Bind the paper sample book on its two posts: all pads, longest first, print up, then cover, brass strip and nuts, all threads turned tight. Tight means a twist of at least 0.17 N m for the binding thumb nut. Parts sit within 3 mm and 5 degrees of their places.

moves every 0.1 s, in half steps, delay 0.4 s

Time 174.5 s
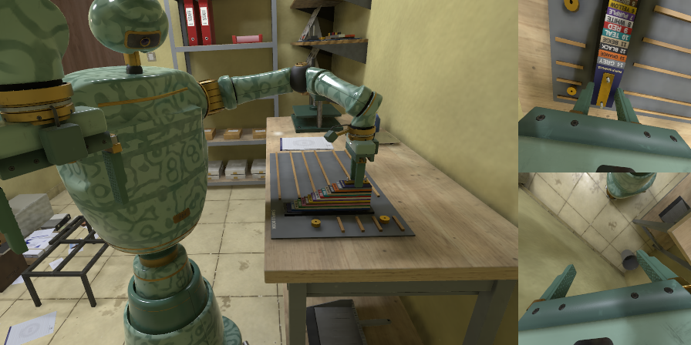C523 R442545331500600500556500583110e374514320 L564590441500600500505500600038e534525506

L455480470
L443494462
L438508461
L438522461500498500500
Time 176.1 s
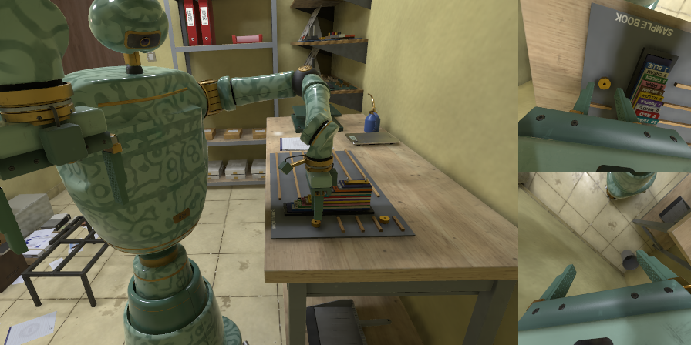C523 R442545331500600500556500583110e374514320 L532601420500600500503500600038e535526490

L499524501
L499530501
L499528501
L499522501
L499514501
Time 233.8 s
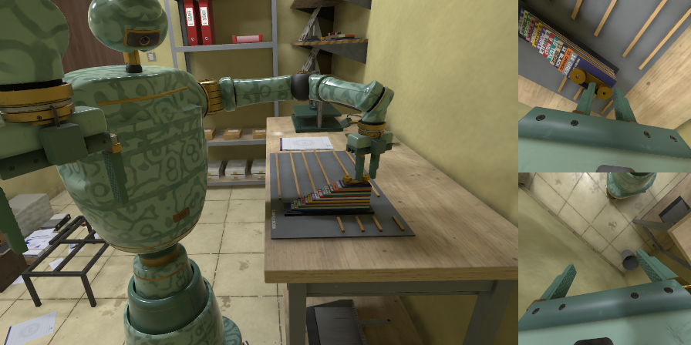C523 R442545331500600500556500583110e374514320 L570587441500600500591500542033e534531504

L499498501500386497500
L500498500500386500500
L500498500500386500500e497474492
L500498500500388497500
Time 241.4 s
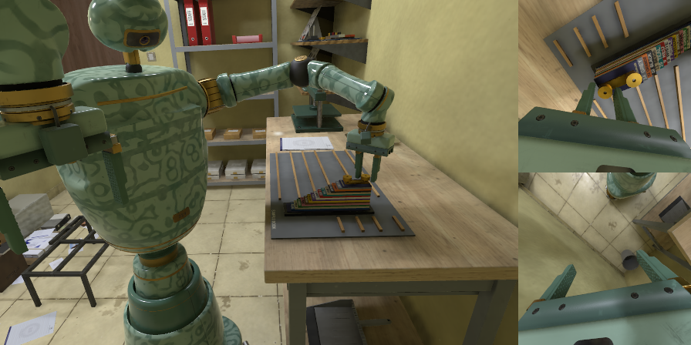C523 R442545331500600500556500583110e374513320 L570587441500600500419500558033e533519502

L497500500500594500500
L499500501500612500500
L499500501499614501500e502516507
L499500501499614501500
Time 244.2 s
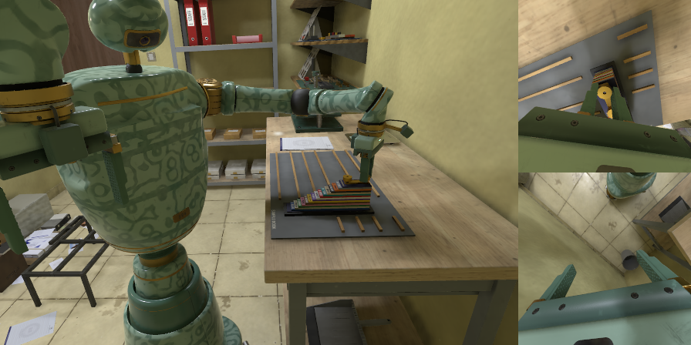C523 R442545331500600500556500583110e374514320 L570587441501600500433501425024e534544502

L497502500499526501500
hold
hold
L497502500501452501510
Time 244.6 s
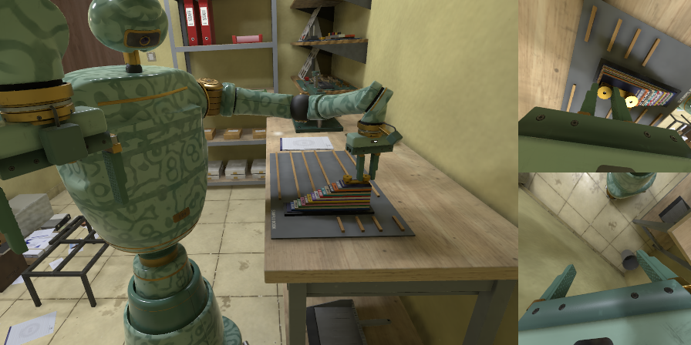C523 R442545331500600500556500583110e374514320 L570587441501600500400501498024e534549501

L497502500500406500509
L497500500501386499500
L499498501501386499500
L500498500500386500500
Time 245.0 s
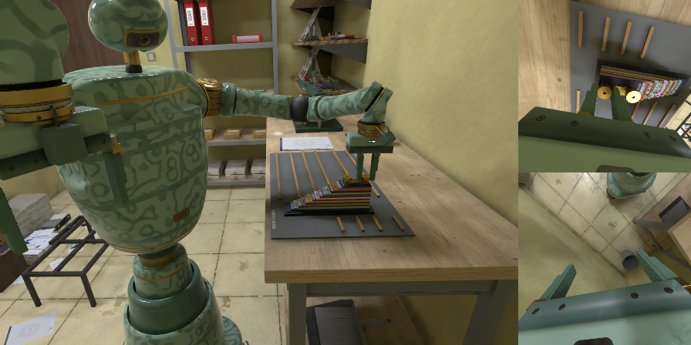C523 R442545331500600500556500583110e374514320 L570587441501600500400501509024e533550501

L500498500500386500500
L500498500501386499500
L499498501501388499500
L499498501501388499500
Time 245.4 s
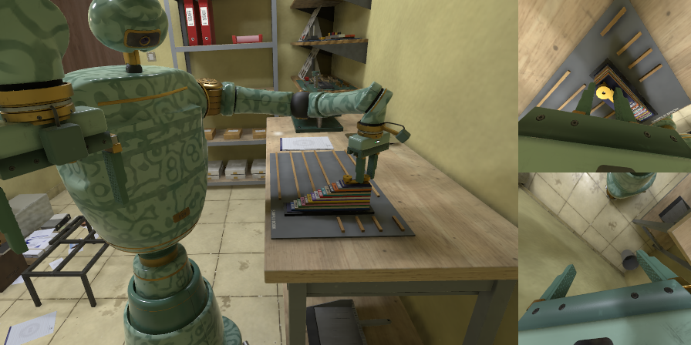C523 R442545331500600500556500583110e374514320 L570587441500600501421501439033e534546502

L499498501501386499500
L500498500500386497500
L500498500500386497500
L500500500500386500500e501474499
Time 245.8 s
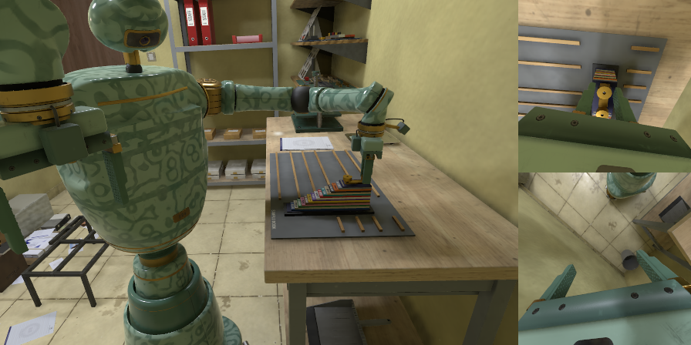C523 R442545331500600500556500583110e374514320 L570587441500600501492501400033e534541503

L500498500500386500500
L499498501501386499500
L499498501501388499500
L500498500500388500500
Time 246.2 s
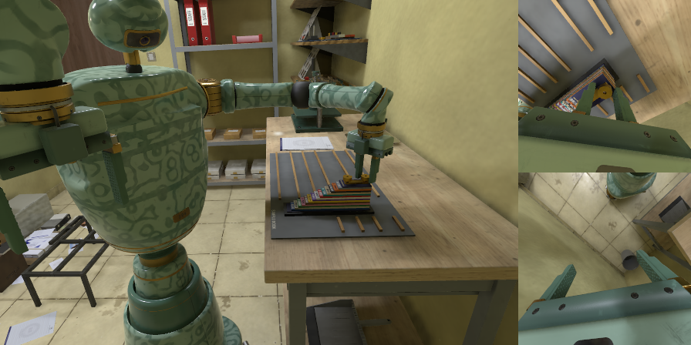C523 R442545331500600500556500583110e374514320 L570587441500600500568500427033e535537504

L500498500500386500500
L500498500501386499500
L499498501501386499500
L497498500500386497500
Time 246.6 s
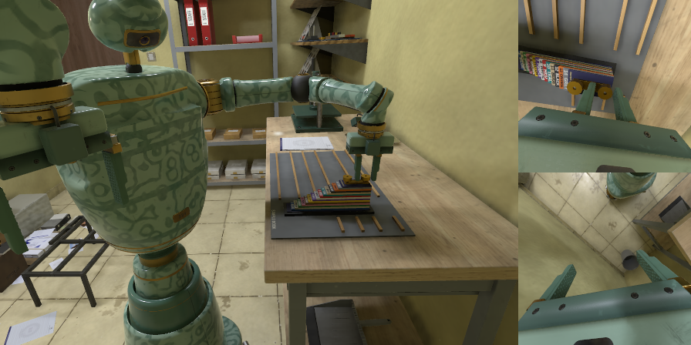C523 R442545331500600500556500583110e374514320 L570587441500600500600500502033e535532504

L500498500499386499500
L500500500500388500500e496474499
L500498500500388500500
L500498500501386499500
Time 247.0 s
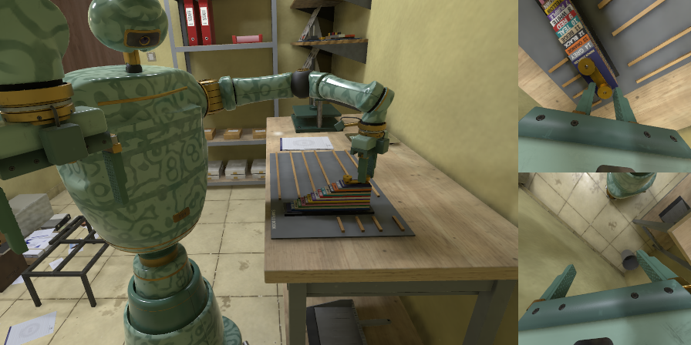C523 R442545331500600500556500583110e374514320 L570587441500600500566500575033e534528503

L499498501501386499500
L499498501500386497500
L499498501500394497500
L500498500500434500500
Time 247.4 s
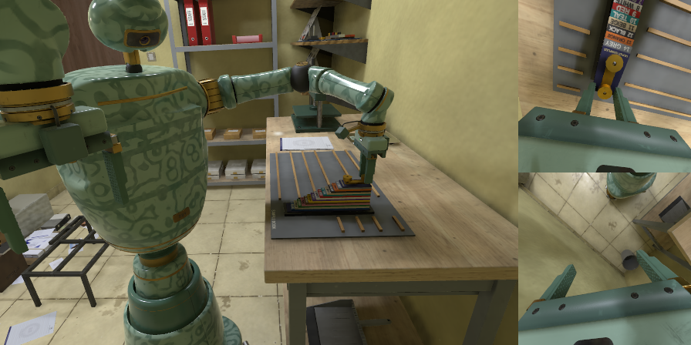C523 R442545331500600500556500583110e374513320 L570587441500600500489500599033e534523503

L500498500500476500500
L499500501500496500500
hold
L500500500500508500480
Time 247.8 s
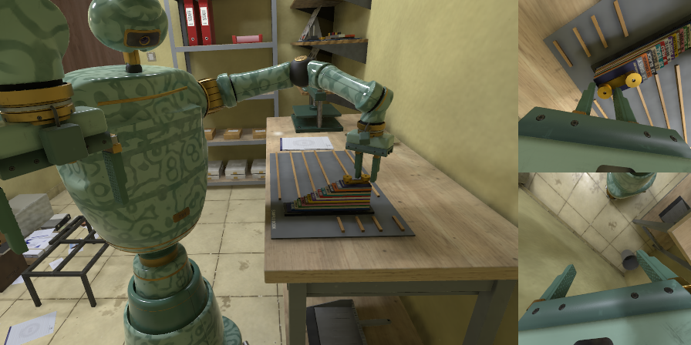C523 R442545331500600500556500583110e374513320 L570587441501600500420500560033e533519502

L500500500500548500500
L500500500499590501500
L499500501499610501500
L499500501499614501500e503514503
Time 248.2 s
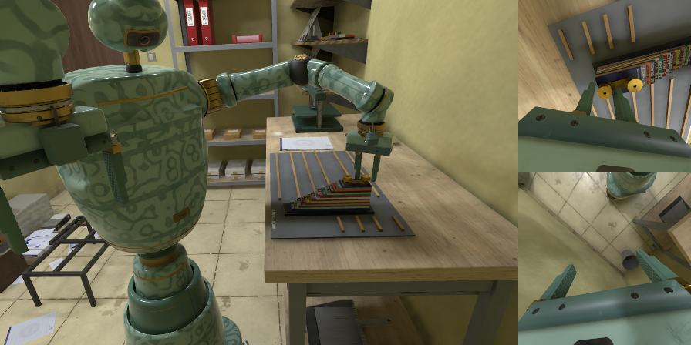C523 R442545331500600500556500583110e374513320 L570587441500600500413500550033e533519502

L499500501500614500500
L497500500500614500500
L497500500500614503500
L497500500500614503500
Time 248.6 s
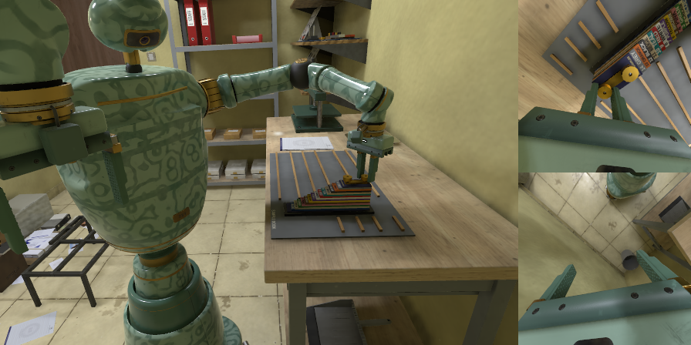C523 R442545331500600500556500583110e374513320 L570587441500600500452501587024e534522503

L497500500500614503500
L497500500499614501500
L497500500499614501500
L497500500499610501500
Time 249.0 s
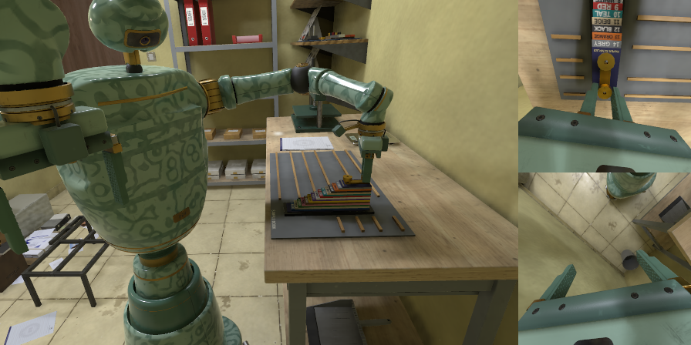C523 R442545331500600500556500583110e374514320 L570587441500600500533500595024e534526503

L497500500499590501500
L497500500500570503500
L497500500500560503500
L497500500499558501500
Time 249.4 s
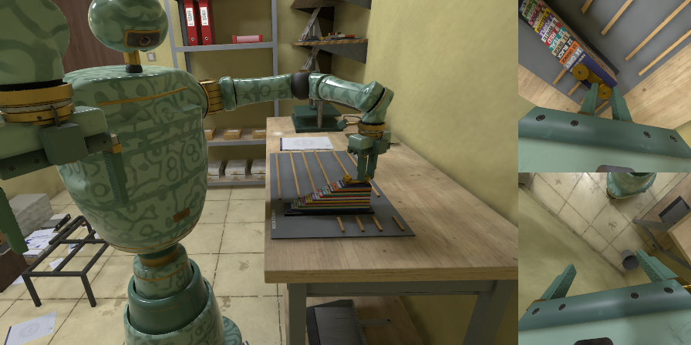C523 R442545331500600500556500583110e374514320 L570587441500600500592500539024e535531504

L497500500499556501500
L497500500500556500500
L497500500500556500500
L497500500501556501500
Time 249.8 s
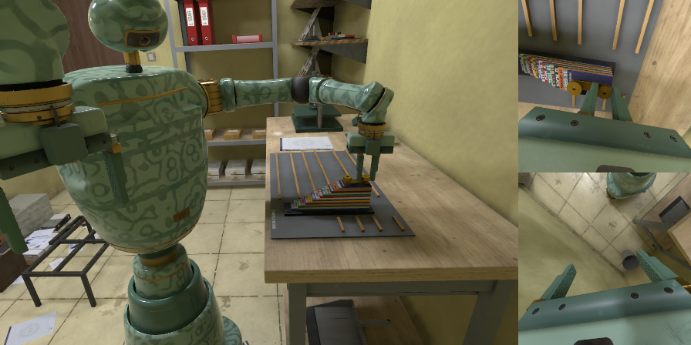C523 R442545331500600500556500583110e374514320 L570587441500600500599500483024e535534504

L497500500500556503500
L497500500499558501500e500504500
L497500500499558501500
L497502500500556500500
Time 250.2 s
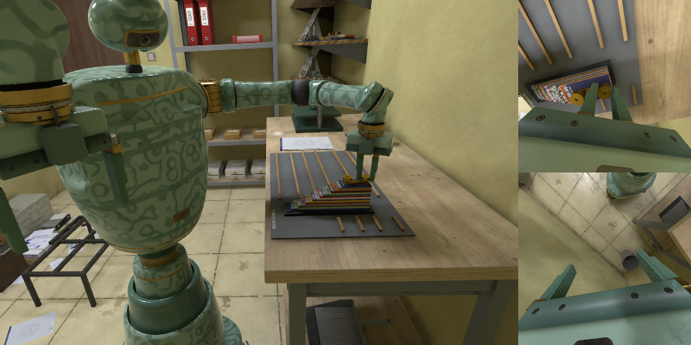C523 R442545331500600500556500583110e374514320 L570587441500600500583500445024e535536504

L497502500500556500500
L499500501500554500500
L499500501501542501500
L501500501501528501500
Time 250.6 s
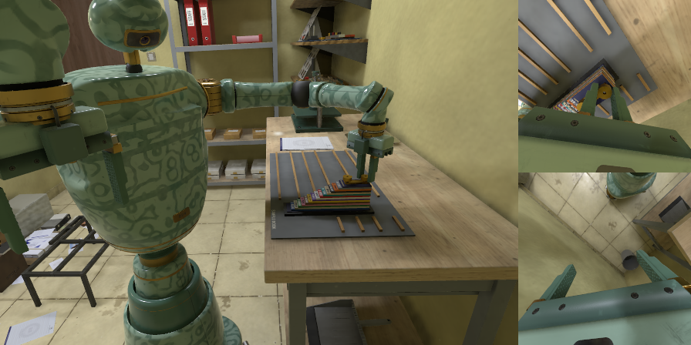C523 R442545331500600500556500583110e374513320 L570587441500600500553500415024e535537504

L500500500500520500500
L500500500500520500500
L500500500500520500500
L500500500500520500500
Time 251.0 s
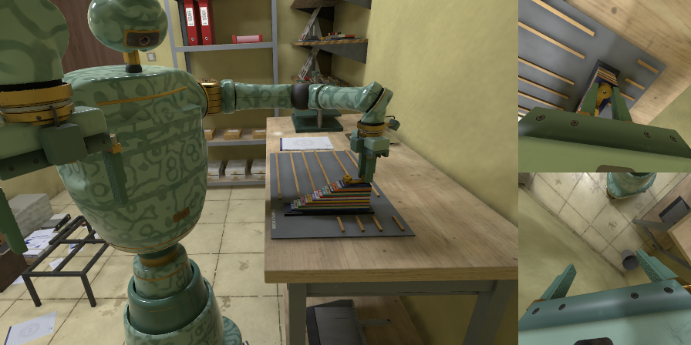C523 R442545331500600500556500583110e374514320 L570587441500600500519500402024e534539503

L500500500500520500500
L500500500500520500500
L500500500500520500500
L500500500500496500500
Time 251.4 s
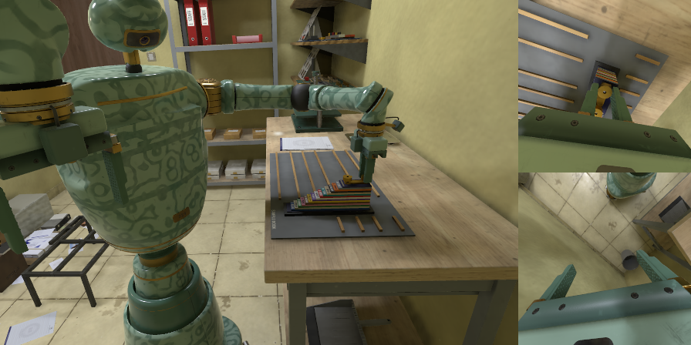C523 R442545331500600500556500583110e374513320 L570587441500600501505501400024e534540503

hold
hold
hold
hold
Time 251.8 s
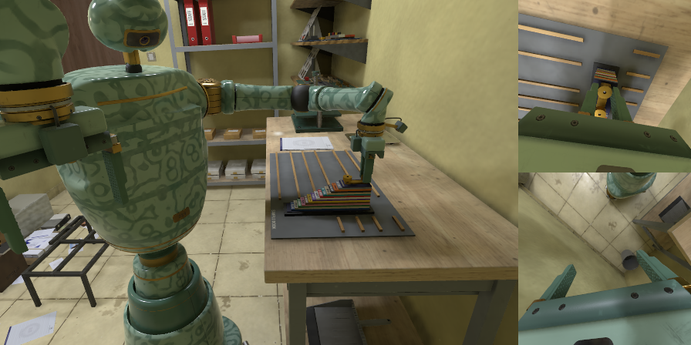C523 R442545331500600500556500583110e374513320 L570587441500600501491501400024e534541503

L500500500500522500500
L500500500500546500500
L500500500500558500500
L497500500500556500500
L497500500500542500500
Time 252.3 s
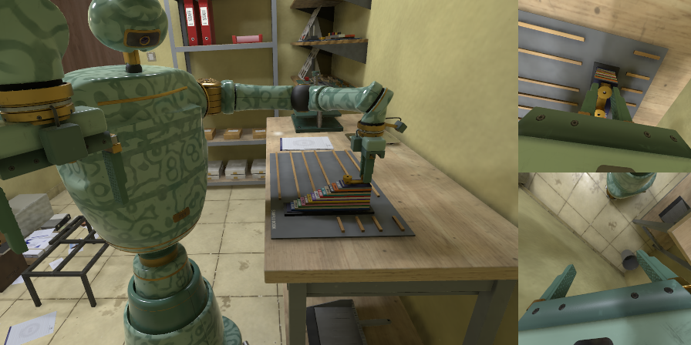C523 R442545331500600500556500583110e374513320 L570587441500600501496501400023e534541503

L500500500499530501500
L500500500499522501500
L500500500500520500500
L499500499500520500500
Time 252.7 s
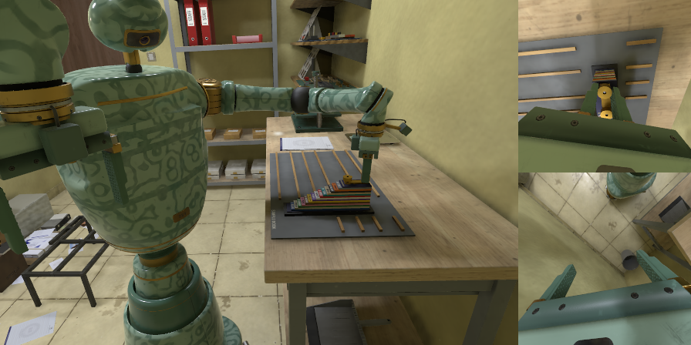C523 R442545331500600500556500583110e374513320 L570587441501600501461501408024e534543503

L499500499500522500500
L497500500500534500500
L499500501500544500500
L500500500500532500500
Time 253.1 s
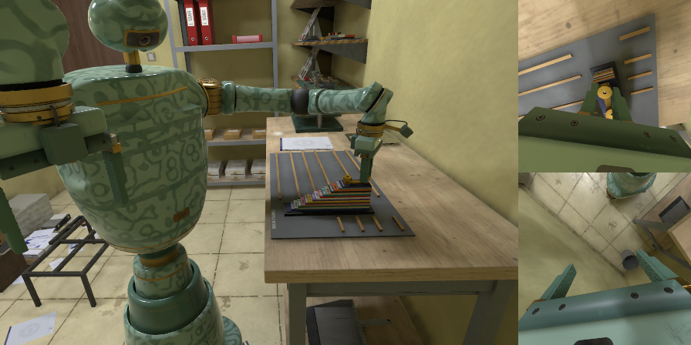C523 R442545331500600500556500583110e374513320 L570587441500600500445500416024e534544503

L499500499500514500500
hold
hold
L499500499500500500514
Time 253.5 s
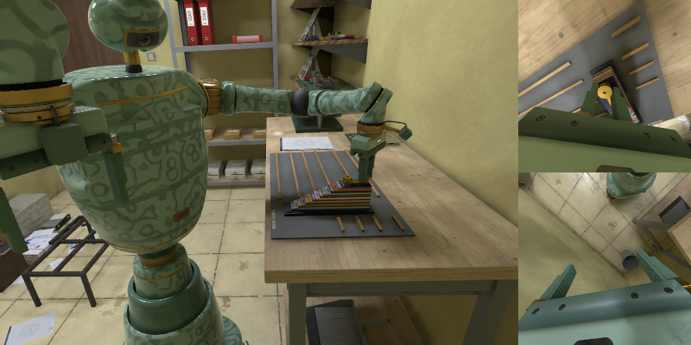C523 R442545331500600500556500583110e374513320 L570587441501600500427501432024e534545503

hold
hold
hold
L500494503
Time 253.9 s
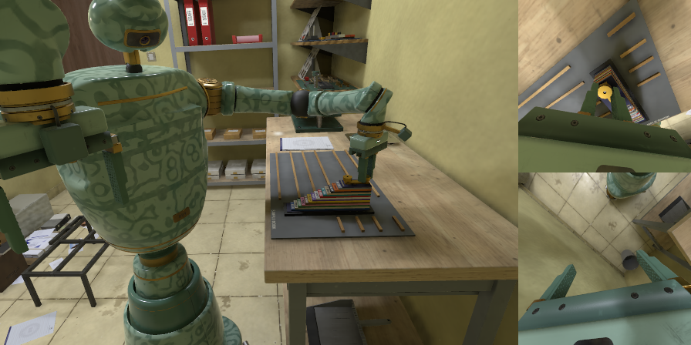C523 R442545331500600500556500583110e374513320 L570587441501600500423501436024e534545502

L500474503
L499450501
L492434500
L484426499
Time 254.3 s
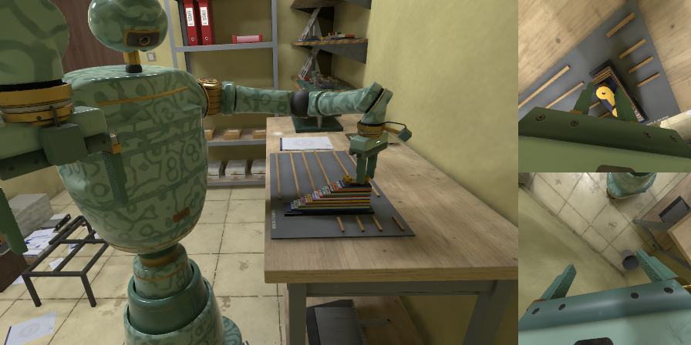C523 R442545331500600500556500583110e374513320 L570587441501600500423501436038e534545502

L473428500
L463432502
L453436504
L448440504
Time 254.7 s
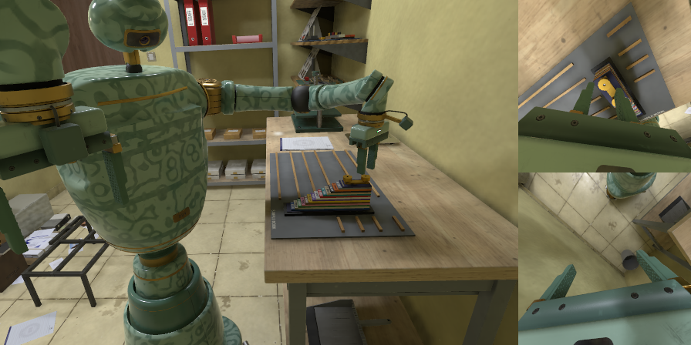C523 R442545331500600500556500583110e374513320 L569578441501600500423501436038e535540502

L455454502
L469470502
L484486499
L494494500
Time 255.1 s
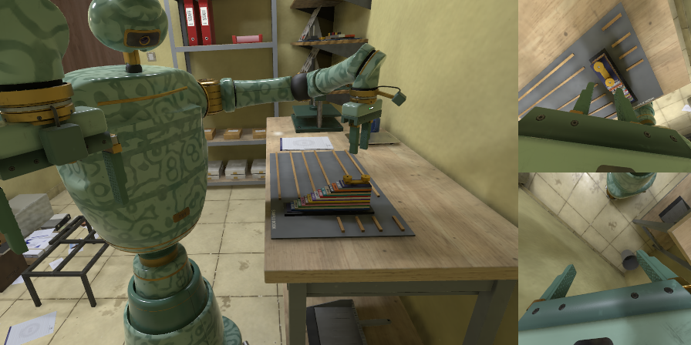C523 R442545331500600500556500583110e374513320 L562564441501600500423501436038e534531504

hold
hold
hold
hold
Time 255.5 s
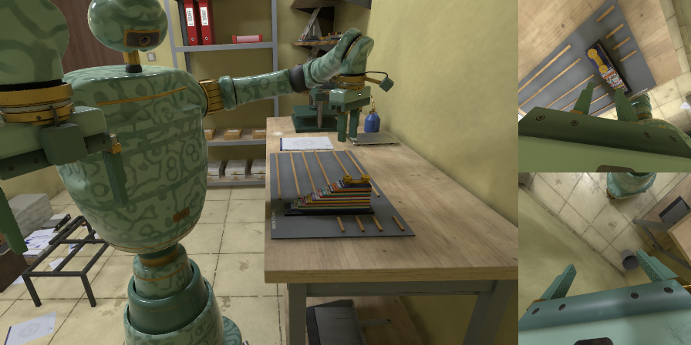C523 R442545331500600500556500583110e374513320 L555557441501600500423501436038e534526506

hold
hold
hold
hold
